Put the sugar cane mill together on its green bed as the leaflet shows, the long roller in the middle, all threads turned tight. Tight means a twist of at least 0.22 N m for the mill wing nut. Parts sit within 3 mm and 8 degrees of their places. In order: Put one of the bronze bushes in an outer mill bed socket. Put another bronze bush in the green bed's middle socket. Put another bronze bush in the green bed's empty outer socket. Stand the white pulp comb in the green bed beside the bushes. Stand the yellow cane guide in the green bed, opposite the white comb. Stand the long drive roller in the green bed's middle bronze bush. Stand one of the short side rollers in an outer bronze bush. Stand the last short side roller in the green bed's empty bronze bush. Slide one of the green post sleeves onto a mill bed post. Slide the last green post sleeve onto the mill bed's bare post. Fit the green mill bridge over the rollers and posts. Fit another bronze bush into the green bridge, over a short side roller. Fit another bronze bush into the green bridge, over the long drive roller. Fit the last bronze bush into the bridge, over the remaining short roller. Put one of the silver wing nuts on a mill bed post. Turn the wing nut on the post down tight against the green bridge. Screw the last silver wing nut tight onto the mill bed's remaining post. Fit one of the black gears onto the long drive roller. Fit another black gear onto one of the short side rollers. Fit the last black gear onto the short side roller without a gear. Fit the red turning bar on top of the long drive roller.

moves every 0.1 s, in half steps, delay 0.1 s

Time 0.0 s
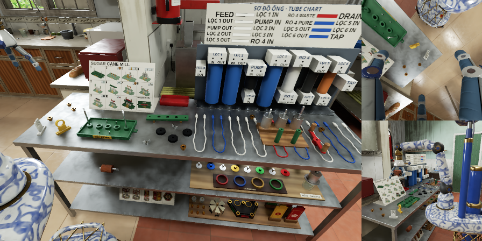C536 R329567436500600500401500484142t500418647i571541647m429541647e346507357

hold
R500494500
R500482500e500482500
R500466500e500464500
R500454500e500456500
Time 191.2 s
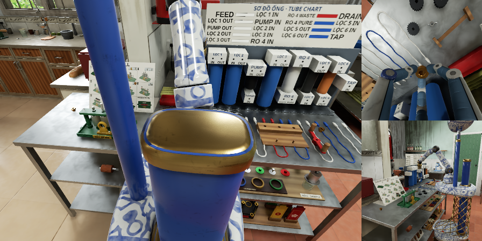C536 R514609465500600501473499596022t500481646i517510646m484509646e500502399

R378500484499466501500
R378500484499464501500
R377500482499464501500
R377498482500466500500
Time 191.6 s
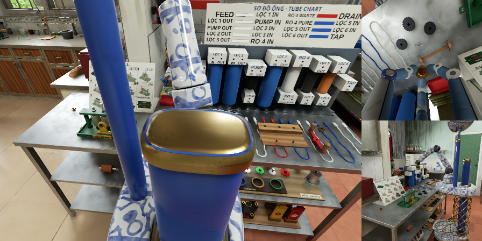C536 R488609460500600500448500586022t500481646i517510646m484509646e493501394

R377500482500468500500e456508490
R377500482499468501500e453514493
R375500484499468501500
R374500482501470501500
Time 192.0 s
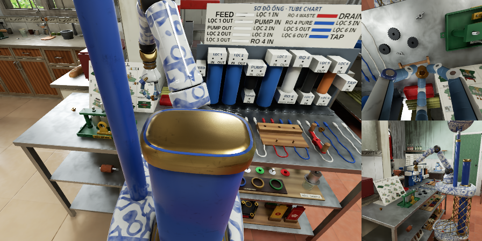C536 R460609456501600499429501570022t500481646i517510646m484509646e484502392

R373500481501472501500
R373500481500474503500
R375502484499478501500
R384504484499480501500
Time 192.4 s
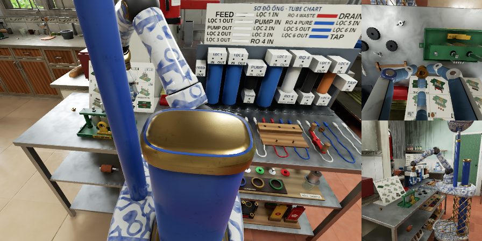C536 R433609452500600500416501554022t500481646i517510646m484509646e473508392

R400508485501484501500
R429516489501488501500
R458524495500492503500
R482520499
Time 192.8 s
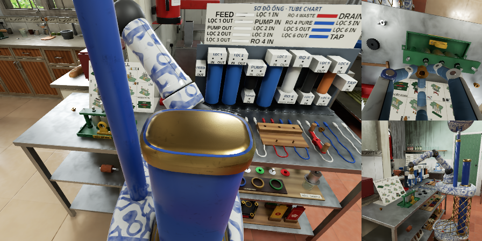C536 R413612449501600499410501544022t500481646i517510646m484509646e463516394

R496510499i488492494m512492493
R501504499
R501500501
hold
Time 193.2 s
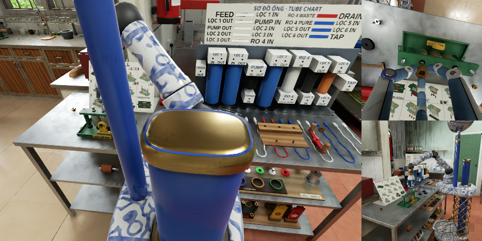C536 R412615449500600499410500544022t500481646i517509646m484509646e462517395

hold
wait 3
R500502500
R500506500500500497500
R500510503
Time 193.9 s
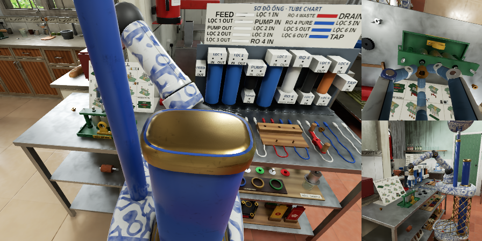C536 R412615449500600499410500544022t500481646i517509646m484509646e462518395

R500512503499500499500
R500510500
R500508500
R501512499
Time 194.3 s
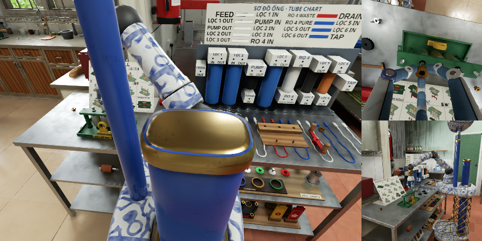C536 R412617449501600499410502544022t500481646i517509646m484509646e461519396

R501518499
R500522500
R499526499
R500520500
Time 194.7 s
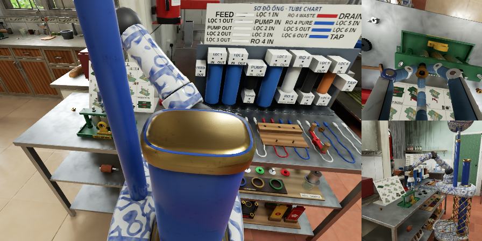C536 R412621449501600499410502544022t500481646i517509646m484509646e460521397

R500514500
R500510500
R500508500
R500504500
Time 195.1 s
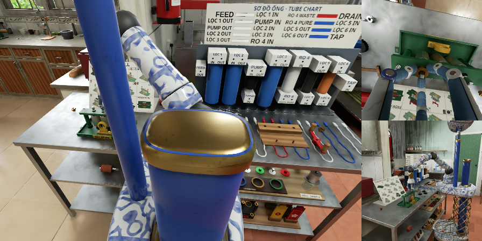C536 R412625449501600499410502544022t500481646i517509646m484508646e459522398

hold
Rt500511495m512493494
hold
Rt500509496i491494496m509494496
Rt500503499i497498499m503498499
Rt500499500i501500500m499500500
Rt500499500i501501500m499501500
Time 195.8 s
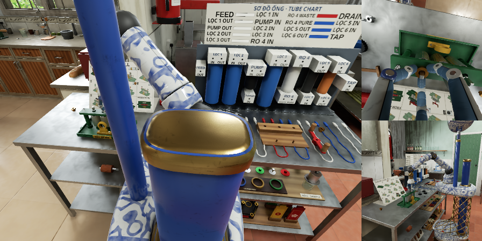C536 R412625449501600499410502544023t500480647i518510646m484509646e459523398

Rt500498500i502501500m498501500
Rt500498500i502501500m498501500
Rt500495500i505503500m495503500
Rt500494499i506504500m494504500
Rt500494500i506504501m493505501
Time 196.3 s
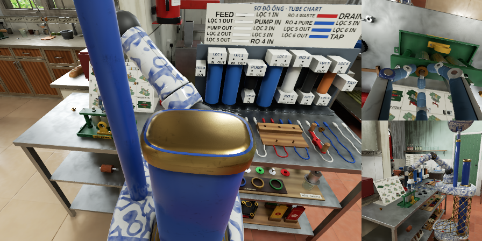C536 R412625449501600499410502544028t500477647i520511646m482510646e459523398

Rt500497500i505504501
Rt500500501m499501500
R500496500t500501500
R500488500
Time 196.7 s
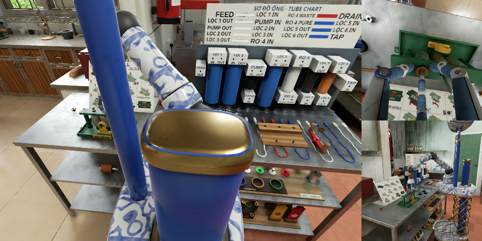C536 R412625449501600499410502544040t500472646i524514646m475514647e459523398

R501470499t500501500i501500500e501488487
R501458499t500505498i493496498m506497498
R500466500t500501500i498499500m501499500
R500482500t500501500i498499500m501499500
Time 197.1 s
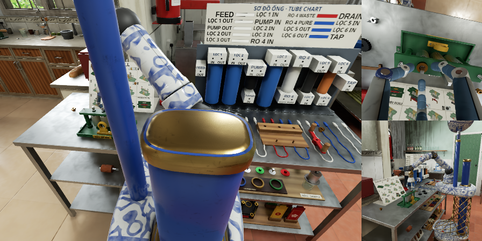C536 R412620449501600499410501544039t500474646i525515646m477513646e460520396

R499492501t500497501i500500501m498501501
hold
hold
R501500499
